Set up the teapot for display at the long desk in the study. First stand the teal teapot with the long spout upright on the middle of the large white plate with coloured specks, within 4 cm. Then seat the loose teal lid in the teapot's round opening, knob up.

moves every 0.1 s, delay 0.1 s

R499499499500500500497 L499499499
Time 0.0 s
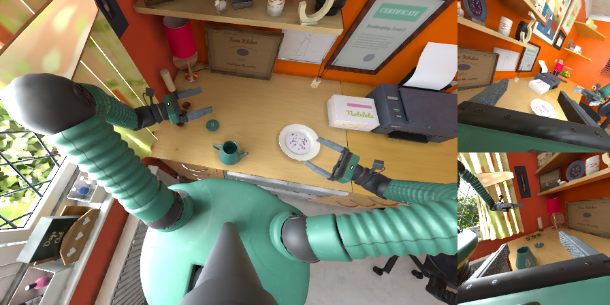C569 R580642306418507556556497583110e608568245 L476622351591508541542486410110e431550286

R493501501499499498500
R485506503497498495492
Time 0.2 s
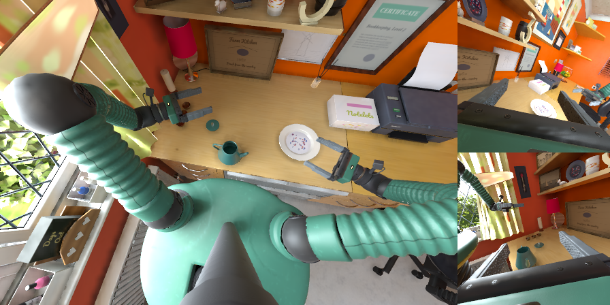C569 R579643306417509555555497583102e607568246 L476622351591509541542486410110e431550286

R473511507495497491500
R463517509493495487495
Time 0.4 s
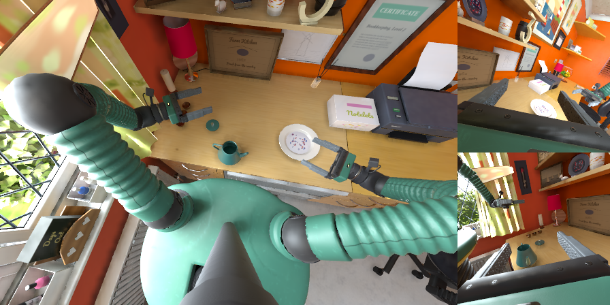C569 R574645308417515554554497584102e605565248 L476622351591509541542486410110e430550286

R456520511492494484500
R455521511492494483494
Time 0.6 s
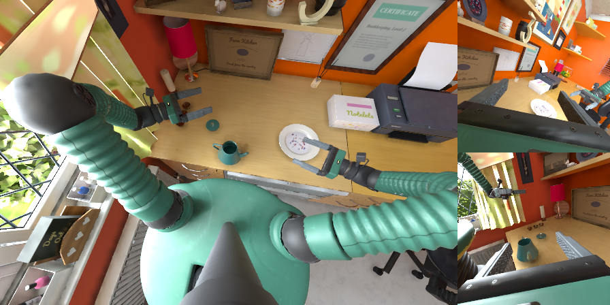C569 R563651311417530547548496587091e600561251 L476622351591509541542485410110e431550286

R454522511491494483500
R454522512491494483495
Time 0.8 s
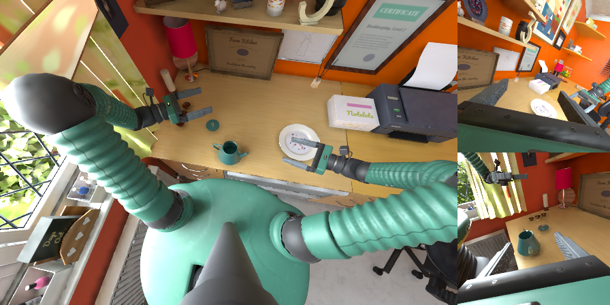C569 R556655313419539543545496589091e594557255 L476622351591509541542485410110e431550286

R454522512491494483500
R454522511491495483494
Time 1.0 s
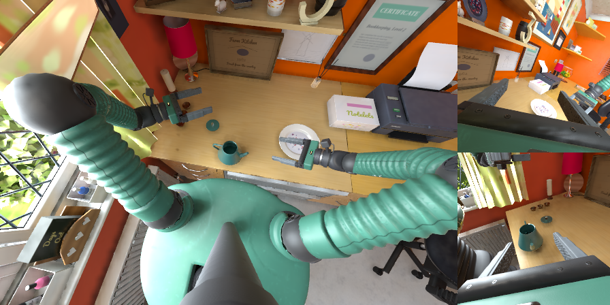C569 R546660315422551536540496591086e587554259 L476622351591509541542485410110e431550285

R455522511492495483500
R456521511492494483495
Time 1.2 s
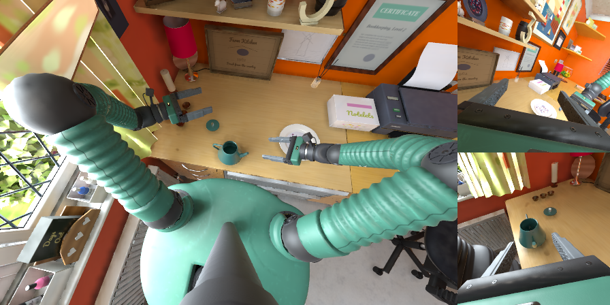C569 R536665318428563530536497593080e581552263 L476622351591509541542485410110e431550285

R456520512492495484500
R456520513493496485493
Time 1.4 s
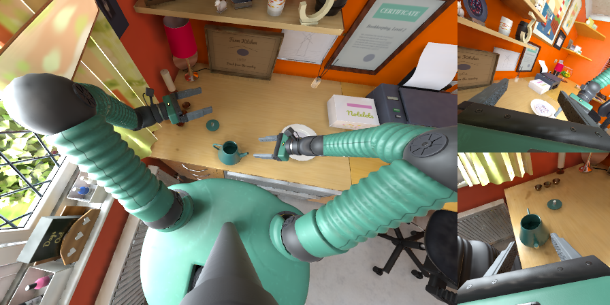C569 R527670320435572522532499595075e574552268 L476622351591508541542485410110e431550285

R456520513494498486500
R455520513496500486494
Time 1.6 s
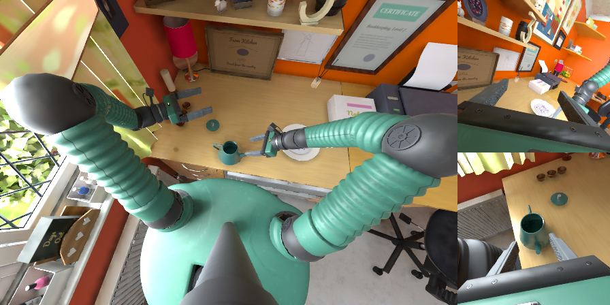C569 R518675323442579517530501596068e568553273 L476622351591509541542485410110e431549285

R455519514497500487500
R456519514497500488500
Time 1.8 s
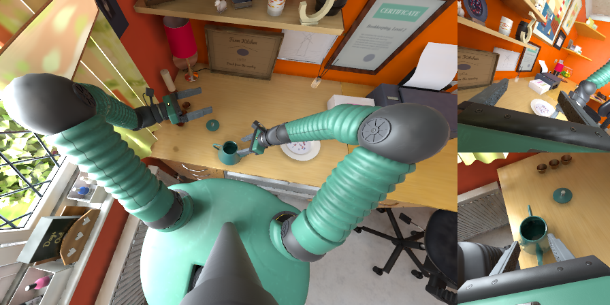C569 R508679326450585515529501596062e559554278 L476622351591508541542485410110e431550285

R463516512498501490500
R473511508499501492500
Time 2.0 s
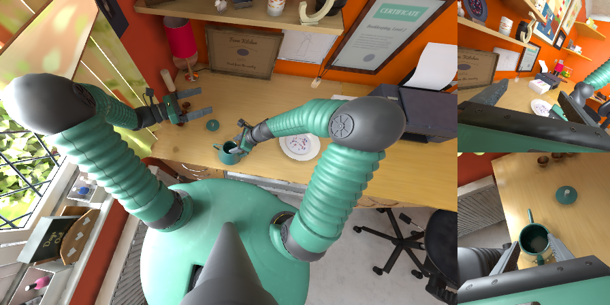C569 R500683329456589513530500596062e549556282 L476622351591508541542485410110e431549285

R485505504
R495501501500500498497
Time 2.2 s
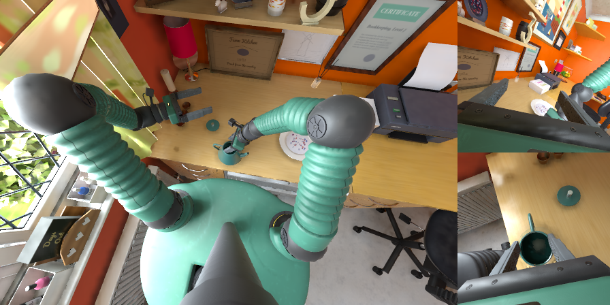C569 R496685330459590513530500595062e544557283 L476622351591508541542485410110e432549285

R501499500
hold
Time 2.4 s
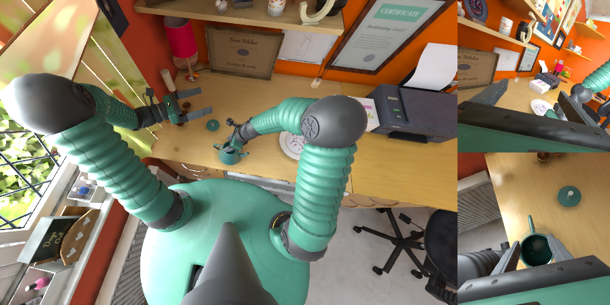C569 R496685330460591513530500595059e542557283 L476622351591508541542485410110e432549285

hold
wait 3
R502498498
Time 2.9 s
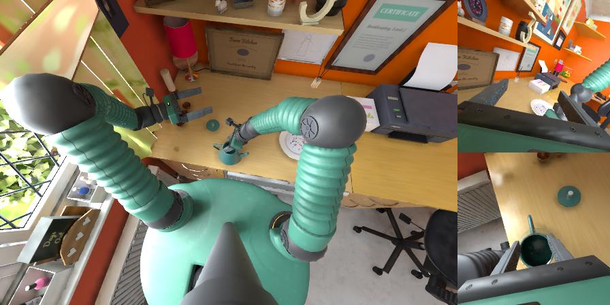C569 R496685330460591513530500595059e542557283 L476622351591508541542485410110e432549285

hold
hold
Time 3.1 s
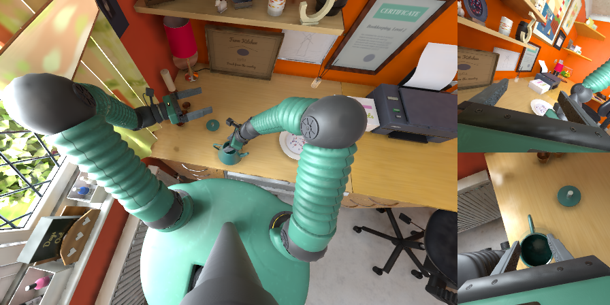C569 R496685330460591513530500595059e542557283 L476622351591508541542485410110e431550285

R499499499
R492500501
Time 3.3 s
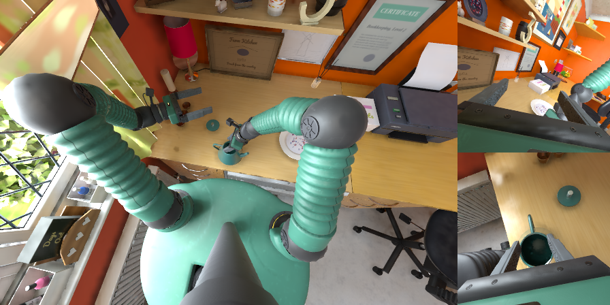C569 R496685330460591513530500595059e542557283 L476622351591508541542485410110e431550285

R482501505500500501497
R470504508
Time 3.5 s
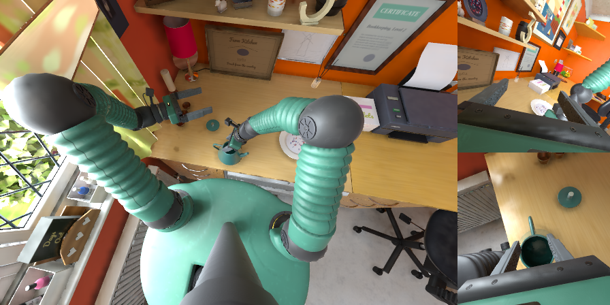C569 R492685331460591512530500595056e540558284 L476622351591508541542485410110e431550285

R462509511500500500495
R464520510
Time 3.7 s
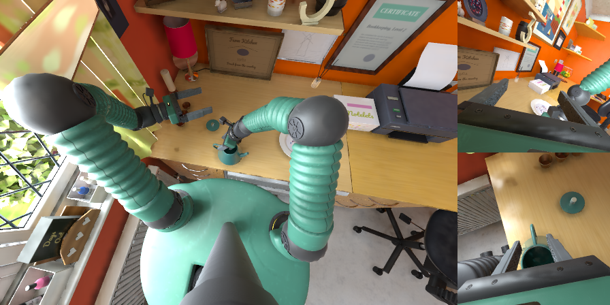C569 R484687334460591512530501595051e534561286 L476622351591508541542485410110e431549285

R473531507501500500496
R486537504
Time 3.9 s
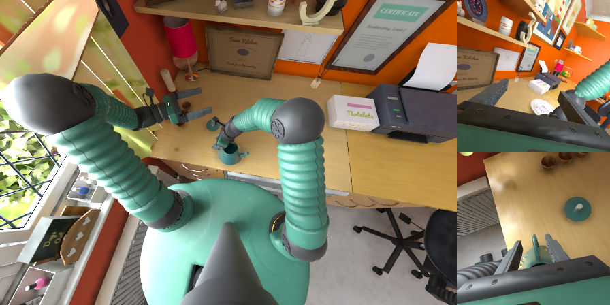C569 R477696336460591512530500596047e530567290 L477622351591508541542485410110e432549285

R496536501
R501528499
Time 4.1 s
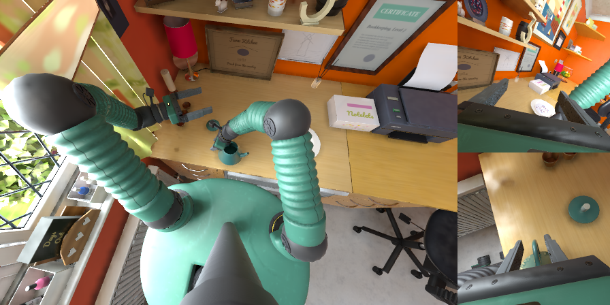C569 R477702336460591512529500596047e530574294 L477622351591508541542485410110e432549285

R502518499
R501508499
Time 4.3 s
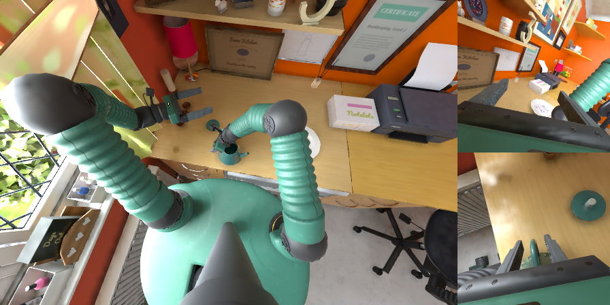C569 R477707336460591512530500595047e531577297 L477622351591508541542485410110e432549285

R501502499
hold
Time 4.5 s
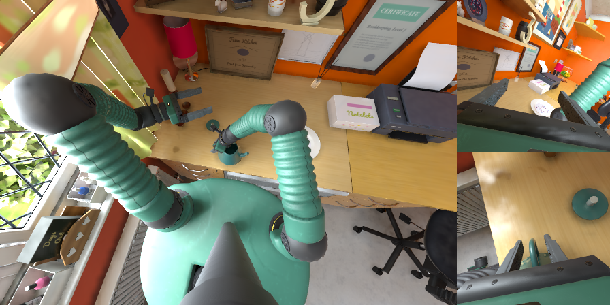C569 R477707336460591513530500595047e532578298 L477622351591508541542485410110e432549285

hold
R501499499500500500460
R501498499500500500460
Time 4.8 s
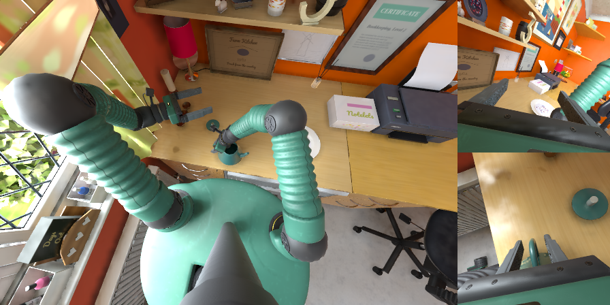C569 R477708336460591513530500595046e532578298 L476622351591508541542485410110e432549285

R501498498500500500460
R501498498500500500469
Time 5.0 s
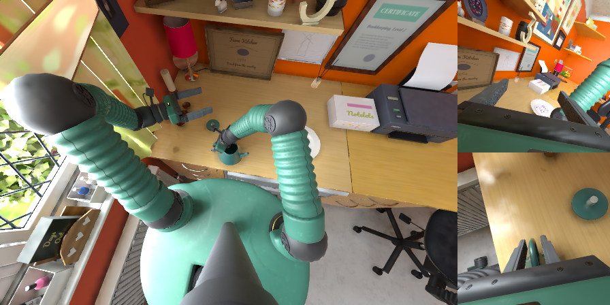C569 R477707336460591512530500595011e532578298 L476622351591508541542485410110e432549285

hold
R500499499
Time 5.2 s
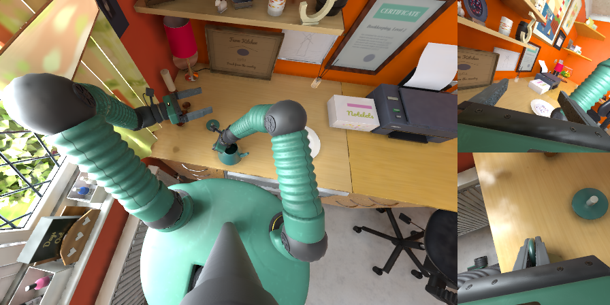C569 R477707336460591512529500596010e532578298 L476622351591508541542485410110e432549285

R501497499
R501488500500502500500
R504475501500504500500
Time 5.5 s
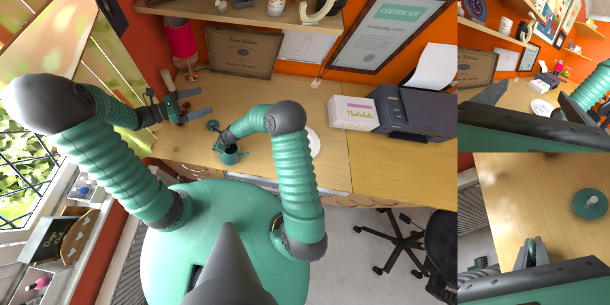C569 R477706336459590513531500595010e533577297 L476622351591508541542485410110e432549285

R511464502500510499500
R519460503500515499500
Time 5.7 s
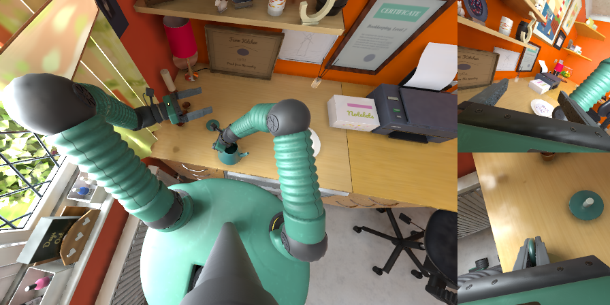C569 R478701336460590514534500594011e532571293 L476622351591508541542485410110e432549285

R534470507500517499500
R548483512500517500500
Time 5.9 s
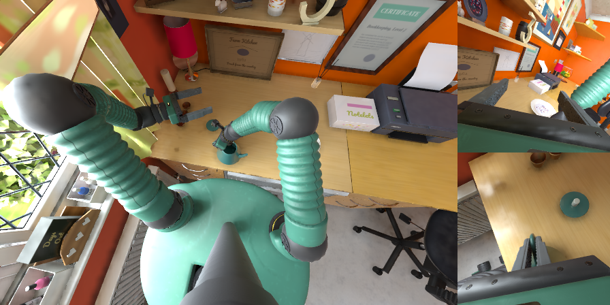C569 R482693338462590520545500589012e534565289 L477622351591508541541485410110e432549285

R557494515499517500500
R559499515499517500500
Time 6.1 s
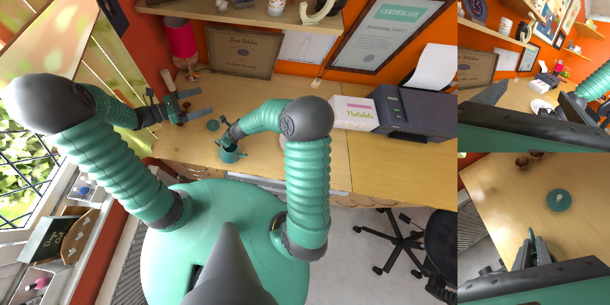C569 R493691341465590524556500583014e541563288 L477622351591508541542485410110e432550285

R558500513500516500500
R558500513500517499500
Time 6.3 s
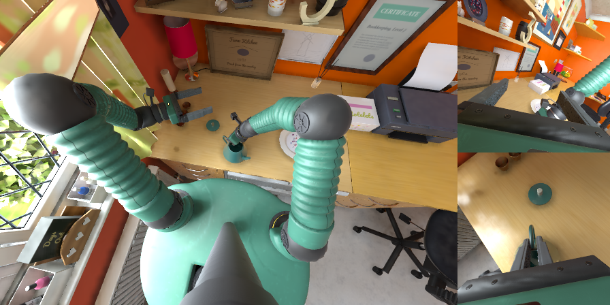C569 R505691344468590528566501575016e548562288 L477622351591508541542485410110e432549285

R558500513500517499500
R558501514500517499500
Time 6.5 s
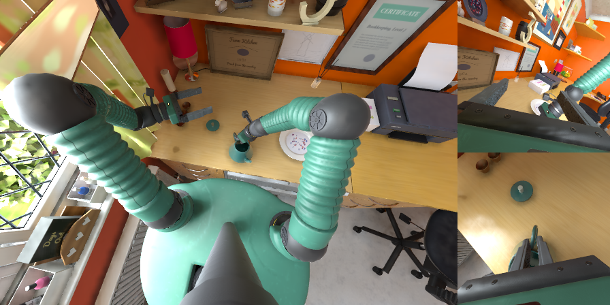C569 R520691348473591532577500564006e553562288 L476622351591508541542485410110e432549285

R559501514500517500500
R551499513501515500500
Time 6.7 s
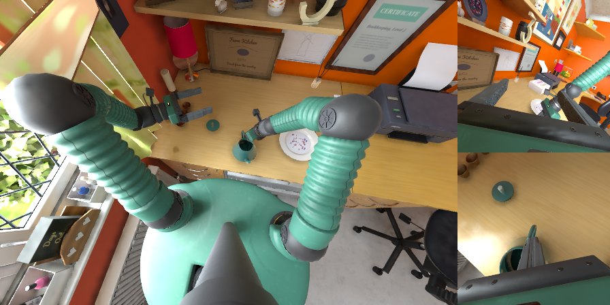C569 R529691350476591534582500557000e558562288 L476622351591508541542485410110e432549285

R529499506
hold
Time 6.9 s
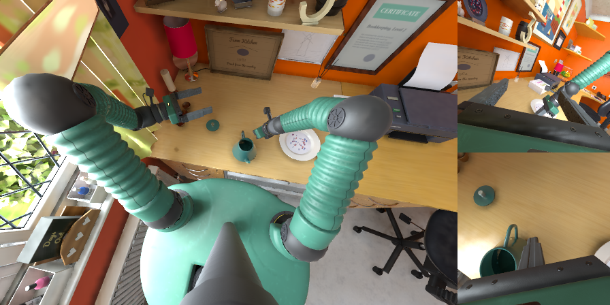C569 R539691353479591537588500548000e560563287 L476622351591509541542485410110e431549285

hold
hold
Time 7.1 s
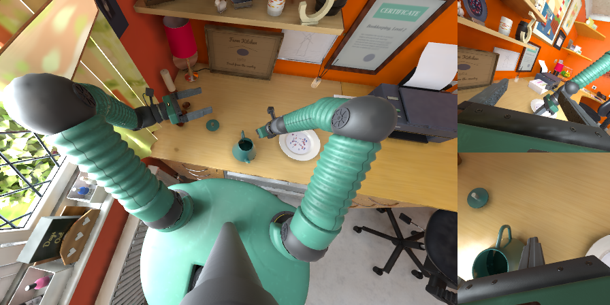C569 R539691353479591537588500548000e561563287 L476622351591508541542485410110e431550285

R494495501501503500516
R486491503501507501540
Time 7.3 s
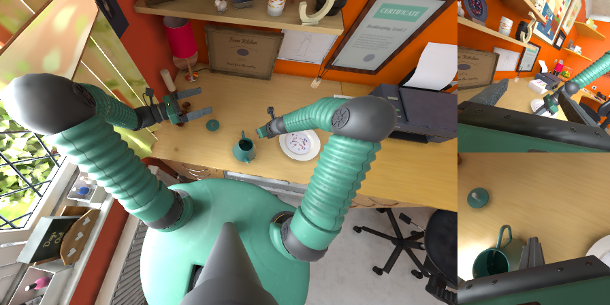C569 R538691353480590538588500547005e560562287 L476622351591508541542485410110e431550285

R476488505502512501540
R468486507503515500535
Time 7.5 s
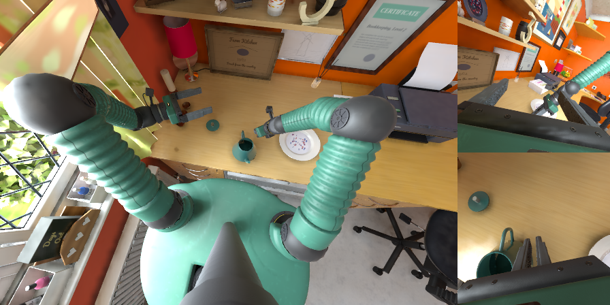C569 R535689354482590540591500542026e557561286 L476622351591508541542485410110e431549285

R465489507503517500500
R467496507503517501503
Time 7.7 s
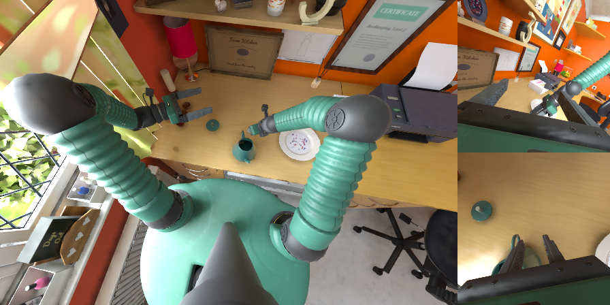C569 R528687356486589543595500531054e552561286 L476622351591508541542485410110e431550285

R475513506503513501500
R482528505502508501496
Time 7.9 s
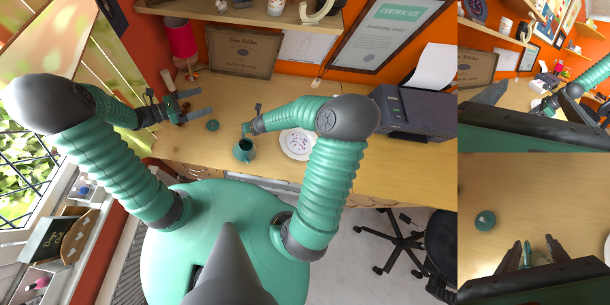C569 R522687358491588546598500519051e552564290 L476622351591508541542485410110e432550285

R491536503501504501500
R497537500501501500500
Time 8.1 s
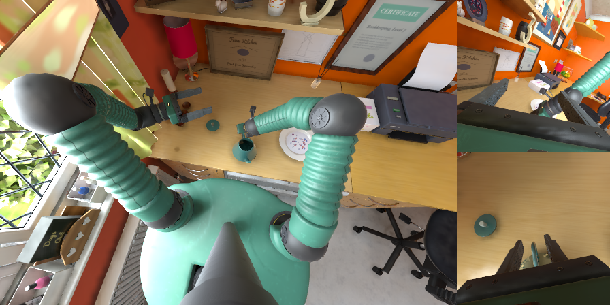C569 R518694359493588547599500514047e553571295 L476622351591508541542485410110e432549285

R501530499
R501520499
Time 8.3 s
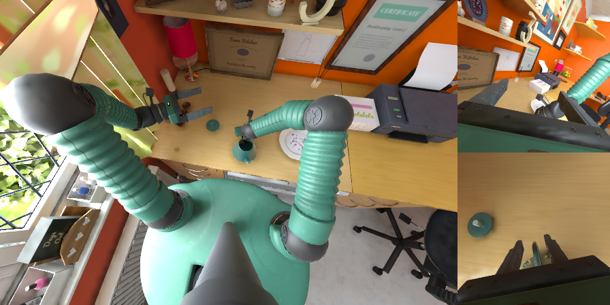C569 R518702358494588548599500514047e554578299 L476622351591509541542485410110e431549285

R501509499
R501502498
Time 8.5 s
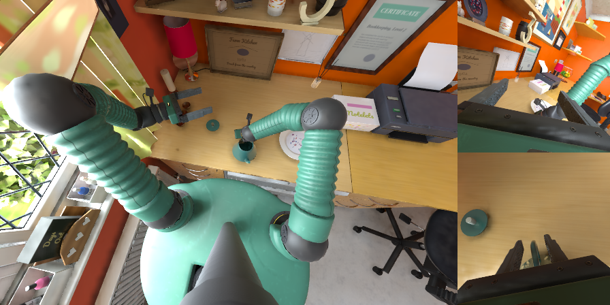C569 R518706359494588548599500514047e555580301 L476622351591508541542485410110e431549285

hold
hold
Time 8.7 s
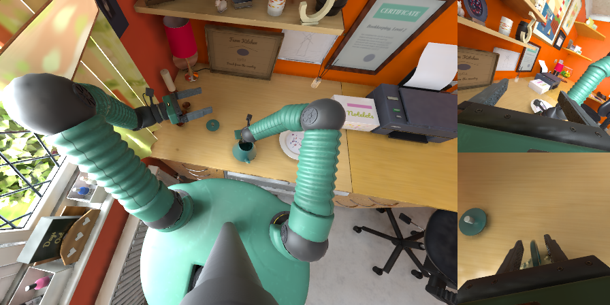C569 R518706359494587548599500514047e556580301 L476622351591508541542485410110e431549285

R500499499500500500460
R500499499500500500460
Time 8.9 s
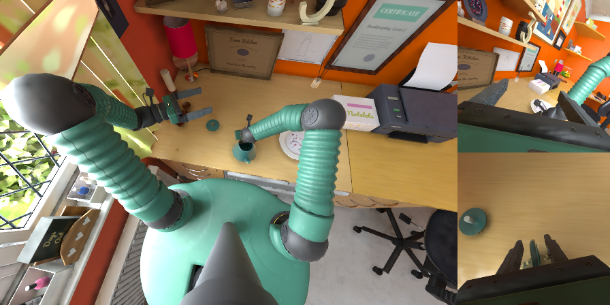C569 R518706359494587548599500514047e555580301 L476622351591508541542485410110e431549285

R501499499500500500460
R501498499500500500467
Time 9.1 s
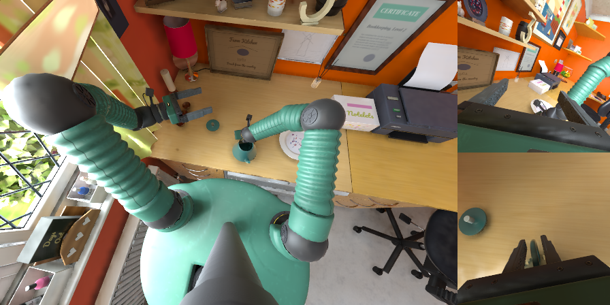C569 R518707359494588548599500514018e555580301 L476622351591508541542485410110e431549285

hold
hold
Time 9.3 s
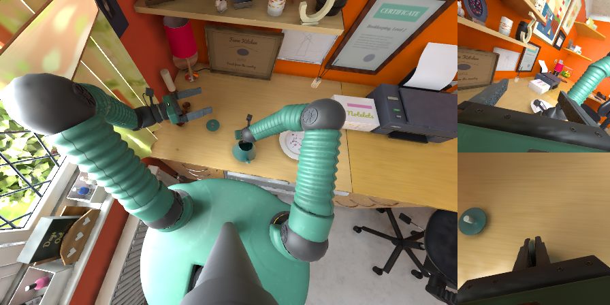C569 R518706359493588548599500514010e555580301 L476622351591508541542485410110e431549285

R501497499
R501487499
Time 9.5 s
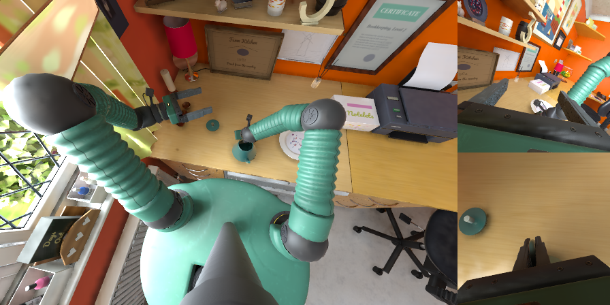C569 R518706359493587548599500514010e556580301 L476622351591508541542485410110e431549285

R504475500500501500500
R513464500499502500500
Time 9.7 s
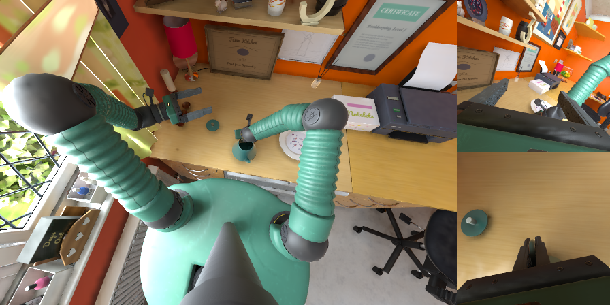C569 R518702359494587549599500514010e555577298 L476622351591508541542485410110e431549285

R523458501499503500500
R538468503499504500500
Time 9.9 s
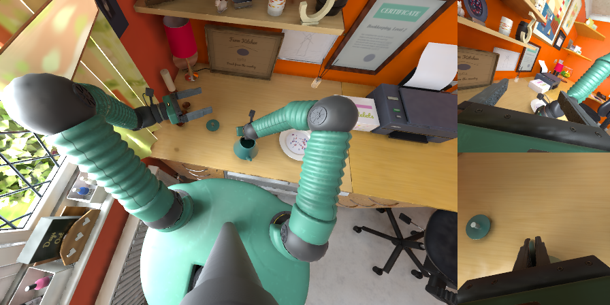C569 R524692360495587549599500511010e556569293 L476622351591508541542485410110e432549285

R550483506499504500500
R557494507499503500500
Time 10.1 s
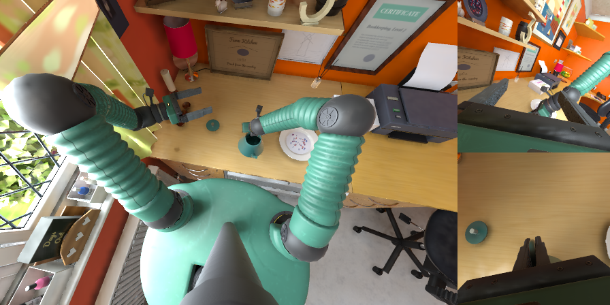C569 R533690361496587549600500509010e559566291 L476622351591508541542485410110e432549285

R558498507499503500500
R557500506499503500500
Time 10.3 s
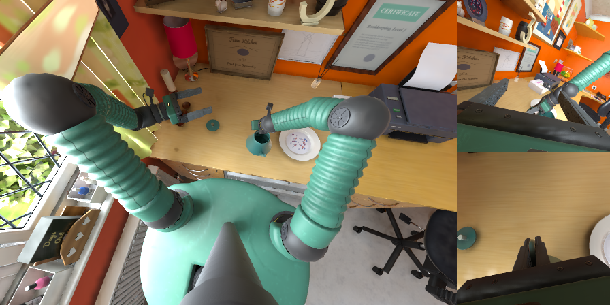C569 R544690363497587549600500507010e564565289 L476622351591508541542485410110e431549285

R556500505498503500500
R556500505498503499500
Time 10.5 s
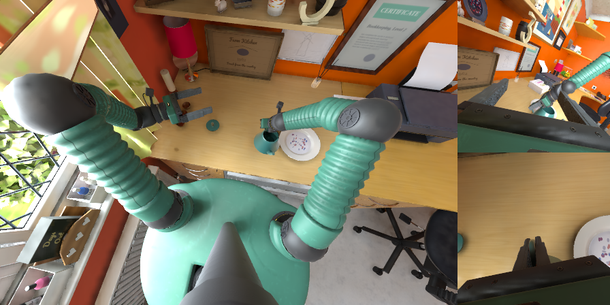C569 R556690365497587549600501505010e567566288 L476622351591508541542485410110e431549285

R556499506499503499500
R556501505499504499500
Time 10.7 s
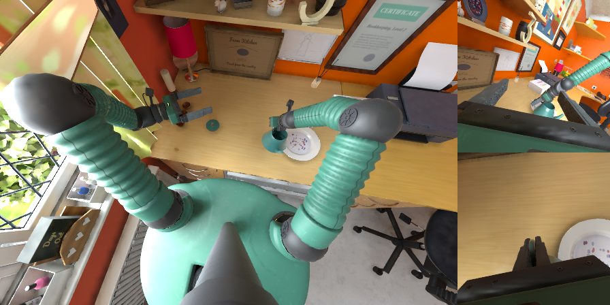C569 R568690368499587549600500503010e567566289 L476622351591508541542485410110e431549285

R556501504499504500500e509510505
R555500504499503500500e512513506
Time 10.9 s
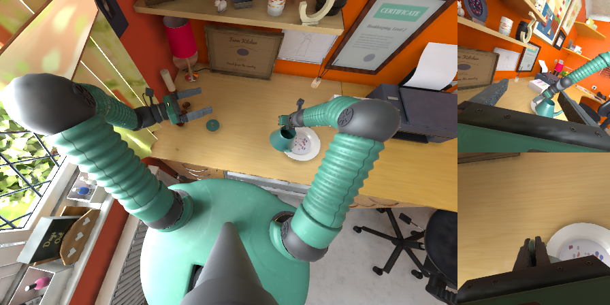C569 R580690370500587549600500500010e570568289 L476622351591508541542485410110e431549285

R556502504499503499500e508515509
R553505506499503499500e507520512
